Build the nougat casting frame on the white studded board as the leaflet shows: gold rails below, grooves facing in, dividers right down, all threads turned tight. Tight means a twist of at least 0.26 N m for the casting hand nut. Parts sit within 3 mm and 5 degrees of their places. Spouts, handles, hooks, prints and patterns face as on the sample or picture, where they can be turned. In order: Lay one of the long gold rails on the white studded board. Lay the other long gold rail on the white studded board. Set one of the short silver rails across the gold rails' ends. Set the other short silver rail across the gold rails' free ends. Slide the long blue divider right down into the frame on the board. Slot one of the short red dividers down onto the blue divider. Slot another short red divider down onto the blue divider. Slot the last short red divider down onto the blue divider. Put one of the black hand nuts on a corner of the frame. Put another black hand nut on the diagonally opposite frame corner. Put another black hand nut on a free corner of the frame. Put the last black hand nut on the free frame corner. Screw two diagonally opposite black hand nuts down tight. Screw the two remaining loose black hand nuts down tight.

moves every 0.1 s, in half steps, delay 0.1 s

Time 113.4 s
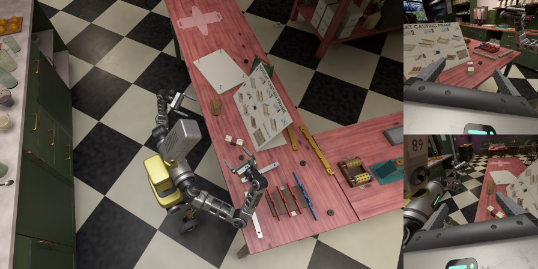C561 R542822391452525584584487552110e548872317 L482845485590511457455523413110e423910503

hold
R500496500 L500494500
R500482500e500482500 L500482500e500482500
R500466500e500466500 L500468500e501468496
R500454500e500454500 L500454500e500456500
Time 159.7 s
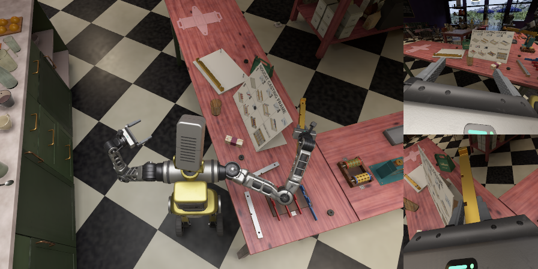C561 R638822435520553582597500476028e605839340 L418822436579511560556523421110e375887391

R418424500504498499500e513482524
R410434499506492499500e513486526
R400446501504486499500e514494530
R394458500504482499500e514496530
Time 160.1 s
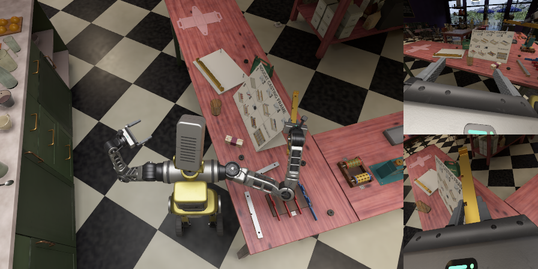C561 R620807435518551584598500479028e607836346 L418822436579511560556523421110e375887391

R390472499502478500500
R385486498502474500500
R384498500500470500500
R382506501500468500500
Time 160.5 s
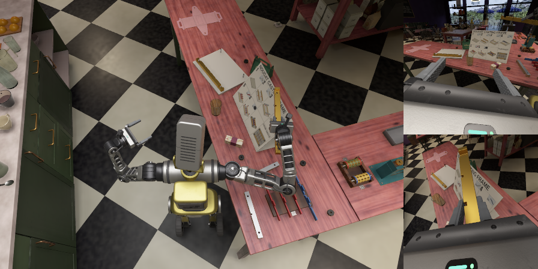C561 R596803435505551586600499495028e609835352 L418822436579511560556523421110e375887390

R384510498500466502500e507502525
R383512497500466502500e508502531
R383512497500466500500e510496539
R383514497500466500500e509492547
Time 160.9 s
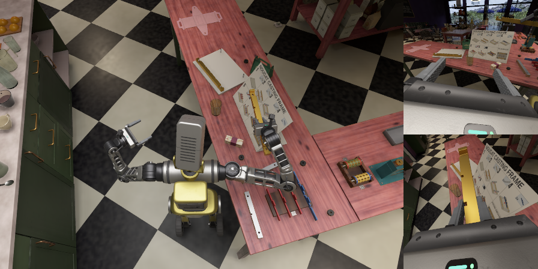C561 R571806435484551584598500519028e611834358 L418822436579511560556523421110e375887391

R383512497500466500500
R383512497500466500500
R383512497500466500500
R385514496498466500500
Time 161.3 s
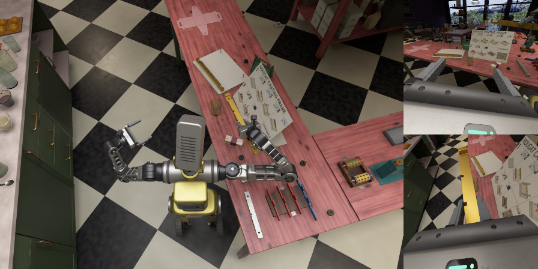C561 R546809434464552578591500542028e612831374 L418822436579511560556523421110e375887391

R385512494500466500500
R385512494500466500500
R387512494500466500500e469474604
R397512494500470500500
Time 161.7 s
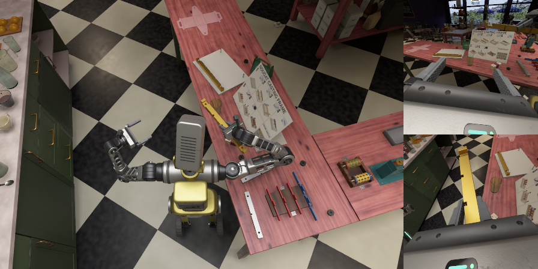C561 R521813433447553566578500563028e607826398 L418822436579511560556523421110e375887391

R409510493500474500500
R434506497500480502500
R459502498500488502500
R484498499500494500500
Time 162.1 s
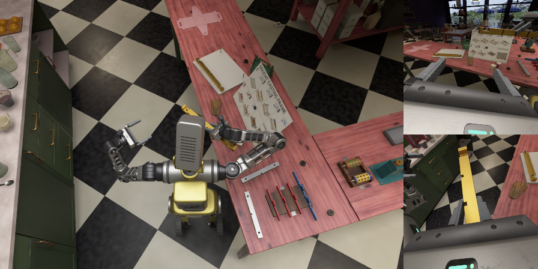C561 R504815432436553556566500575028e600823412 L417822436579511560556523421110e375887391

R496496499500498500500
hold
hold
B500500504
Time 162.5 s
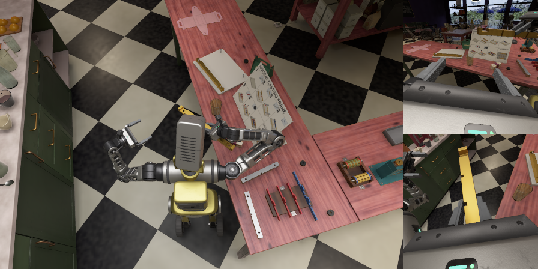C561 R503815432435553555565500576028e599822413 L417822436579511560556523421110e375887391

B500500515
B500500530
R498498500 L498500498 B500500545
B500500557
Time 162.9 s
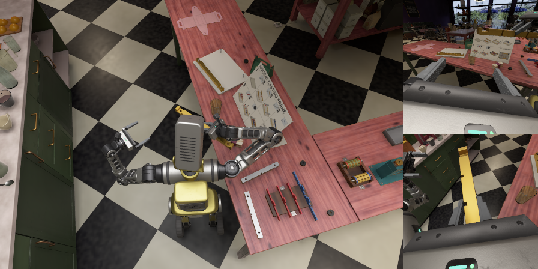C561 R497815434431553549558500581028e595822422 L412822430574511566563523426110e373887382

L498500498 B500500566
B500500570
B500500570
B500500566
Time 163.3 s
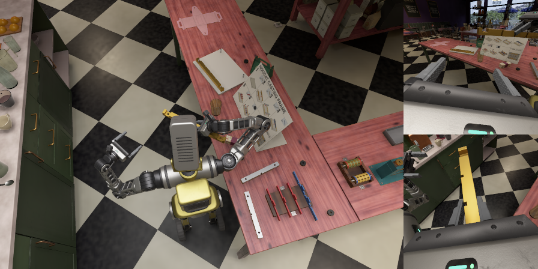C561 R481815435423553534540500591028e580822444 L399822414559511580577523440110e371887359

B500500559
B500500548
B500500534
B500500519
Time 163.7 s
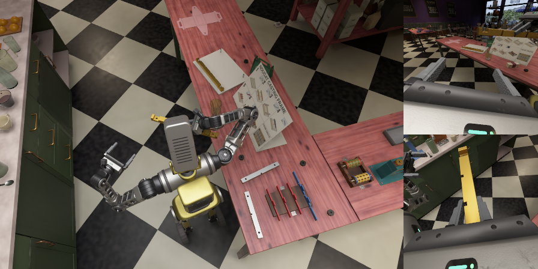C561 R470815434418553522526500596028e566822457 L392822401547511588585523452110e373887343

L501500502 B502500506
B507500499
R502498501 B514500498
B521500499
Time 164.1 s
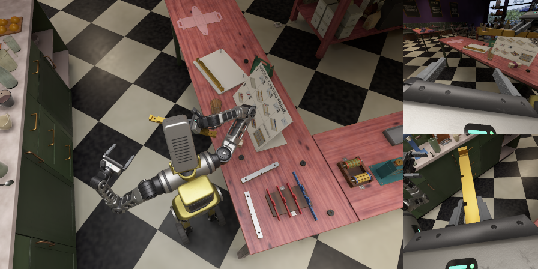C561 R469815436418553522526500597028e565822460 L390822403546511588585523453110e372887344

B529500500
B536500500
L500500502 B542500499
B548500499
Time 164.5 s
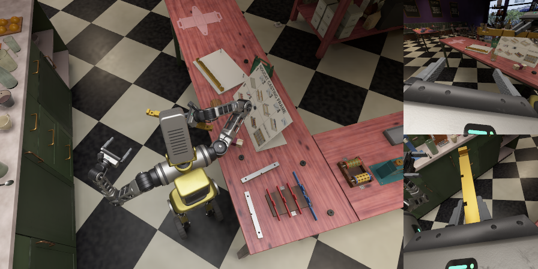C561 R463815450418553522526500597028e559822474 L384822417546511588585523452110e365887358

B553500499
B558500499
B562500498
B566500498
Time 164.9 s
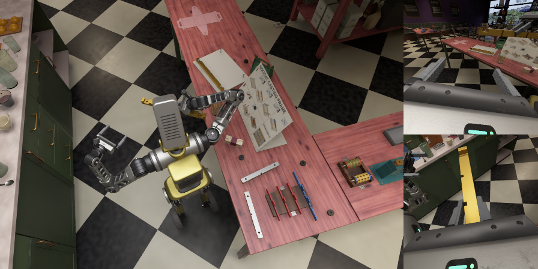C561 R453815472418553522526500596028e549822496 L374822439547511588585523452110e355887381

B569500499
B571500499
B572500498
B572500498
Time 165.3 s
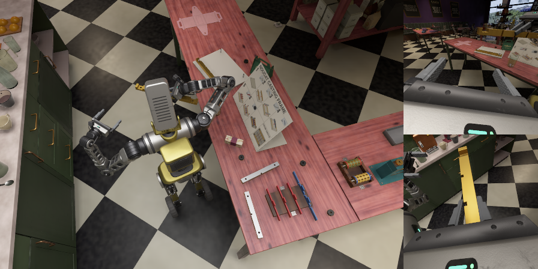C561 R440815500418553523527500596028e536822523 L361822468547511588584523452110e342887409

B572500499
B571500499
B569499498
B566499498
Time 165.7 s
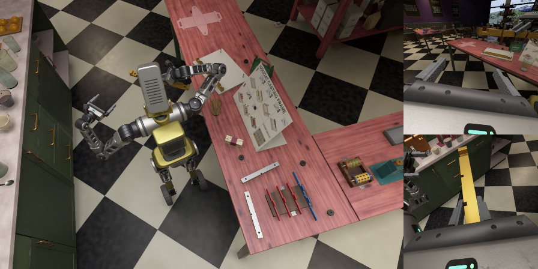C561 R428815528419553523527500596028e524822550 L349822496547511587584523451110e329887437

R502496499 B563500499
B560500499
B555500499
B549500499
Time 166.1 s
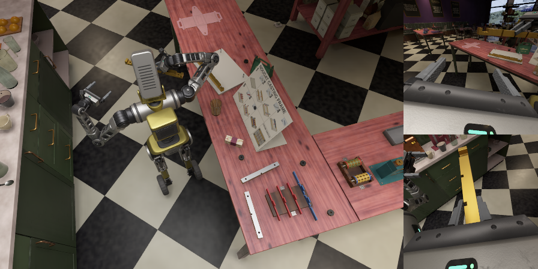C561 R417815552419553523527500596028e514822574 L338822520548511587584523451110e319887462

B543500499
B537500499
B531500499
B524500499
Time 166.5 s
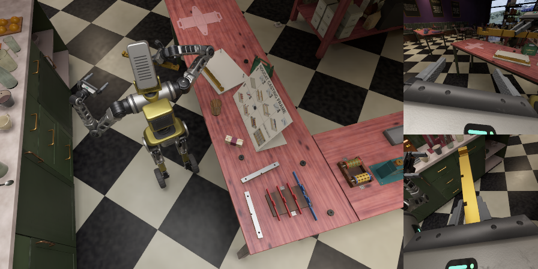C561 R411815567419553523528500596028e507822589 L332822536548511587584523451110e312887477

B517500500
B509500500
B503500497
B500500486
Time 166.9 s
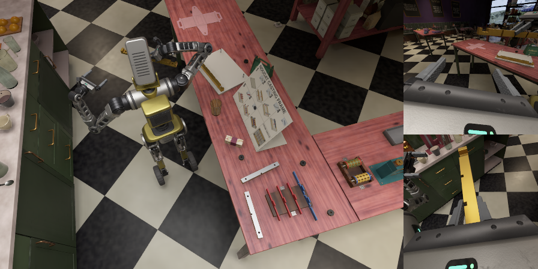C561 R409815572419553524528500596028e506822593 L330822540548511587584523450110e310887482

B499500471
L502500502 B500500455
B500500443
R502498500 B500500434
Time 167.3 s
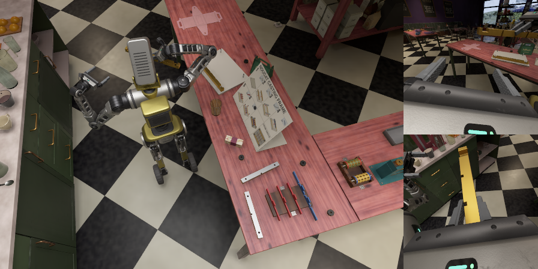C561 R418815572422553533540500592028e517822582 L336822551559511580577523441110e309887495

B500500430
B501500430
L500500500 B500500434
B500500443
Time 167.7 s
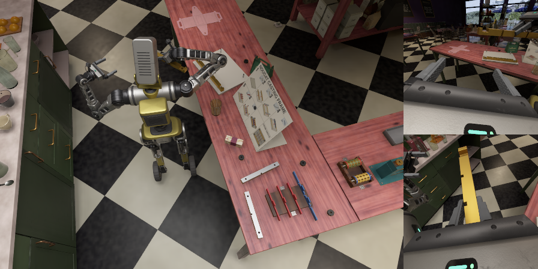C561 R434815571431553549558500582028e532822560 L349822567574511566563523426110e311887518

B500500455
B500500470
B500500486
L497500496
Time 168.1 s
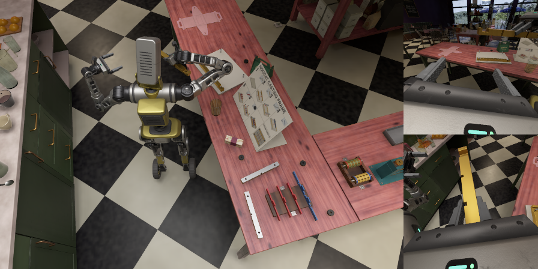C561 R441815569436553555565500576028e538823548 L356822574580511559556523420110e313887529

hold
hold
hold
R514502509
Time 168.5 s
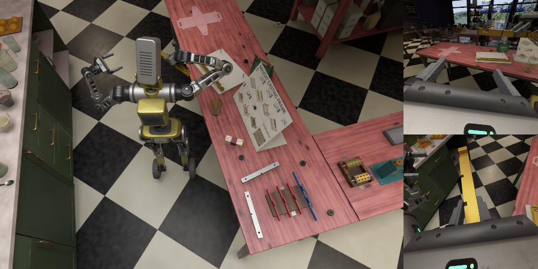C561 R441815569436553555565500576028e537823549 L356822573580511559556523420110e313887528

R531506520500502500500
R552512536500504500500
R569516549500506500500
R581520559500508498500
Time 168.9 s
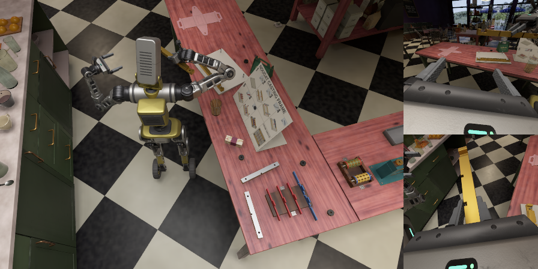C561 R451818577437554556567500575028e544830538 L356822573580511559556523420110e313887529

R586522562498508498500
R588522562498508498500
R589522563500508498500
R589522563500508498500
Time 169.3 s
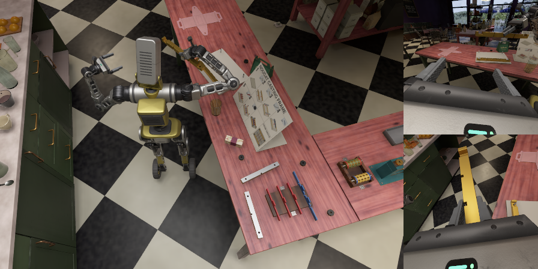C561 R470824590441555559570500571028e549834521 L356822573580511559556523420110e313887529

R588524562500508498500
R588526560500508498500
R587530558500508498500
R589532557500508498500
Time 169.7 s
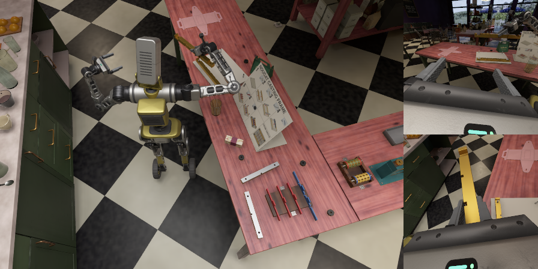C561 R489830604445557561574500567028e550834515 L356822573580511559556523420110e313887529

R589536555500508498500
R588540549498508500500
R587544547498508500500
R587548545500508498500
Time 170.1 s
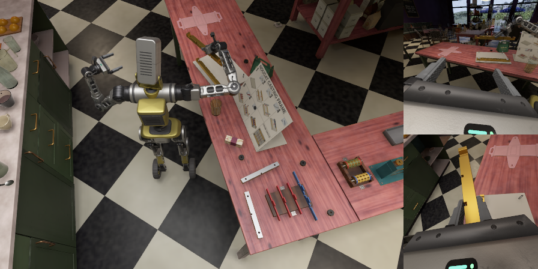C561 R509839615448558563578500563028e550835515 L356822573580511559556523420110e313887529

R584550542500508498500
R583554538498508498500
R583558536498508498500
R584560534500508498500
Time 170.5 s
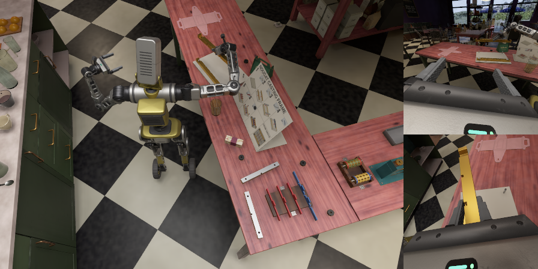C561 R528852624453560565581500558028e549837518 L356822573580511559556523420110e313887529

R582560532500508500500
R582562530498508500500e495518534
R582562530498508498500e492516540
R580562531500508498500e488526549
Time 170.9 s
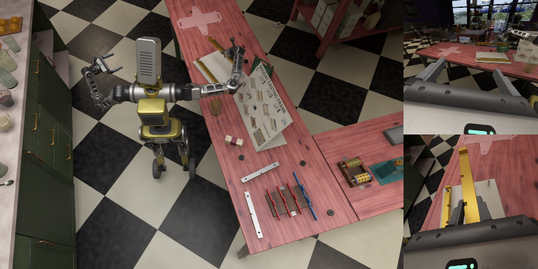C561 R546866631457561567584500554028e548841525 L356822573580511559556523420110e313887529

R573564530500508500500e483532555
R553572522500506500500e483530546
R531572514500504498500e486524531
R511554506
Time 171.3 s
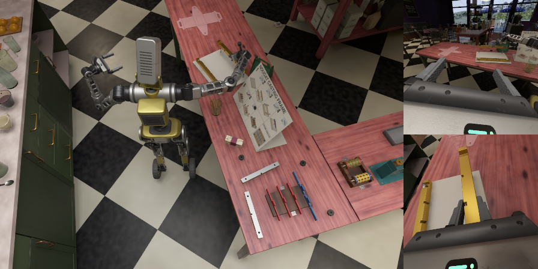C561 R558882635460561568586500550028e544848535 L356822573580511559556523420110e313887529

R502532502
R500512500
R498504498
hold
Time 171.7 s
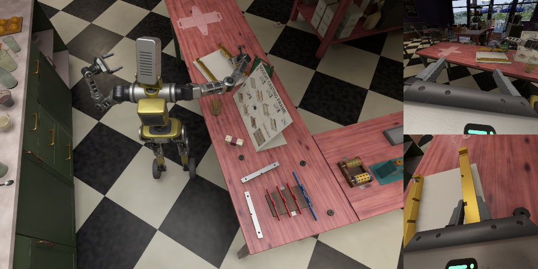C561 R559888636461562568587500550028e544850536 L356822573580511559556523420110e313887529

hold
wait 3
R500494498
hold
R500494500
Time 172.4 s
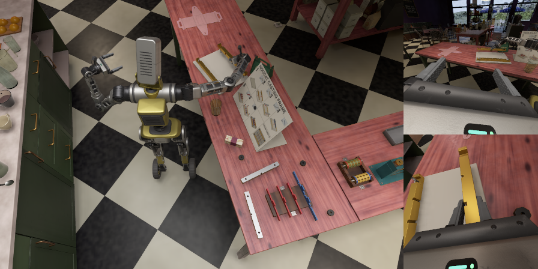C561 R559887635461562568587500550028e544850536 L356822573580511559556523420110e313887529

hold
hold
R500500500
R500502502
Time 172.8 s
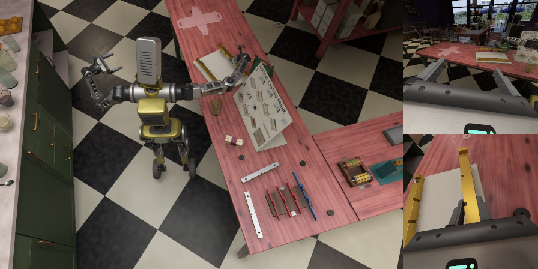C561 R559887636461562568587500550028e544850536 L356822573580511559556523420110e313887529

R500504500
R502506500
R502508498
R500506500
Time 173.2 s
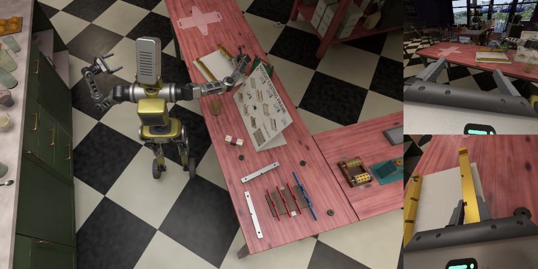C561 R559889636461562568587500550028e543850537 L356822573580511559556523420110e313887529

R498506500502500500500
R498504498502500498500
R498506498501500496500
R498504498501500494500
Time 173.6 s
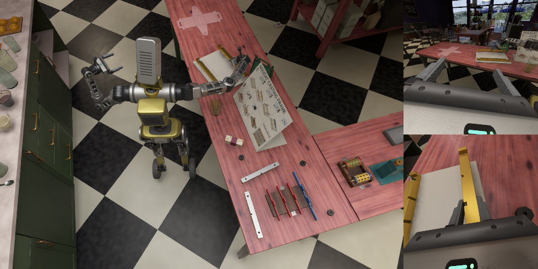C561 R559891636462562569586498550028e543851536 L356822573580511559556523420110e313887529

R498504498501500494500
R500504498499500496500
R500506498
R500508500
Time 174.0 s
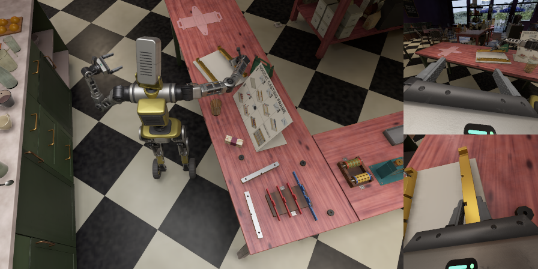C561 R559893636464564568586496550028e544851536 L356822573580511559556523420110e313887529

R500512500
R500512500
R500506498
hold
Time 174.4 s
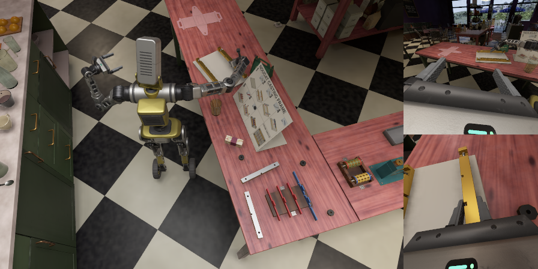C561 R559896636464563568586496550028e543852536 L356822573580511559556523420110e313887529

hold
R500504498501500504500
R502512498502500508500
R502516498502500508500
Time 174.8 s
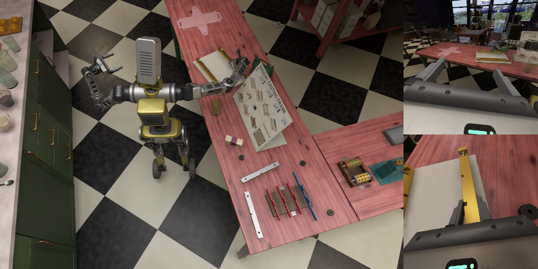C561 R559897636462562568586498550028e542854537 L356822573580511559556523420110e313887529

R500516500499500504518
R500510500
R500502500500500500500
hold
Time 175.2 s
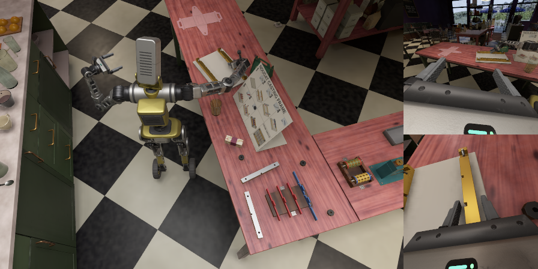C561 R559899636460561568586500550046e541855539 L356822573580511559556523420110e313887529

hold
hold
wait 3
R500504500
hold
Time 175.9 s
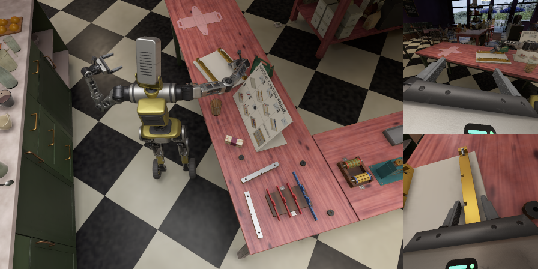C561 R559900636460561568586500550046e541855539 L356822573580511559556523420110e313887529

hold
hold
R502484500 L509502513500498502500
R500464500 L518506529499496504500
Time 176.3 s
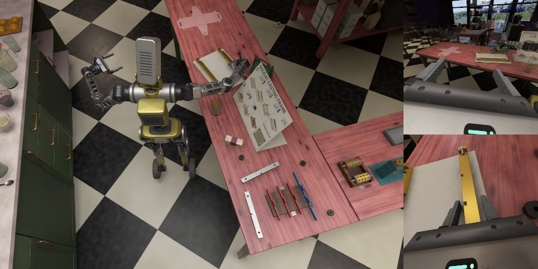C561 R559900636460561568586500550046e541855539 L356822573580511559556523420110e313887529

R498440498 L530510547497494507500
R489424496 L539514561498492509500
R471416488500504502500 L546516574496490511500
R449420480502508502500 L550518584495490513500
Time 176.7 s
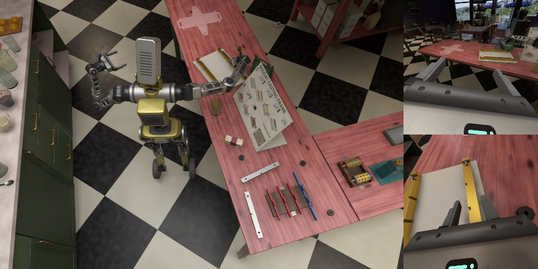C561 R557886635461561568587500550046e545848532 L363825585576517563558525423110e310883531

R431430471502510502500 L552518585493488514500
R420440469502510502500 L552518585492488512500e481446547
R414444469503508504500 L552520585490488510500e496452562
R414446469503508504500 L552522585487488509500e515462574
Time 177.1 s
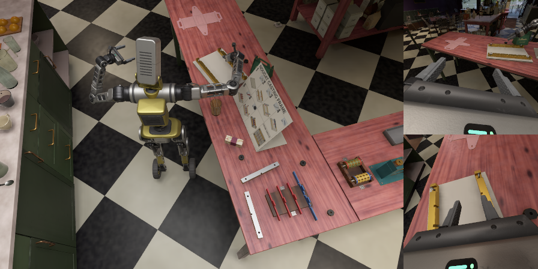C561 R543872629466560573590499543046e550838517 L374829603569528567562526426110e306871540

R416446468505510503500 L552522585487486509500e533472581
R416446468504510501500 L554524585487486509500e548480584
R414448467502510502500 L554526585485488507500e557484580
R414450469503510504500 L554526585483488506500e562488575
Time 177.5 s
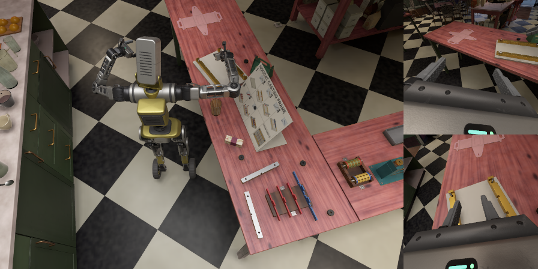C561 R524860622471558577593499536046e550831508 L386834621560539570567523429110e315867558

R414450469503512504500 L552528583482486504500
R414452467503512504500 L553530581482486504500
R414452467502512502500 L553530581482486502500
R416454468502510502500 L553530581482486500500
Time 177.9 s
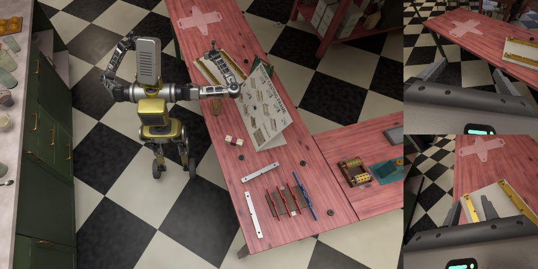C561 R506850615477555580596500528046e550831508 L397840639552550569573516433110e329863571

R423460471502510502500 L554532583481486498500
R434466475502510502500 L553530581483486495500
R453476481502506502500 L549526572485486495500
R471484488502504502500 L541522561487488495500
